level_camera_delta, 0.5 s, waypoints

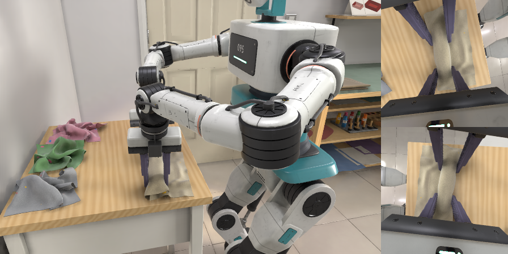R -105 453 739, 6 97 -23, -99 3 -14, 43. L -93 453 640, -4 98 17, 99 2 13, 42. Base. Camera 1270, 0 41 91, 100 0 0

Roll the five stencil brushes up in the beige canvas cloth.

R500494500500502500497 L500494500499500500498 B500500500
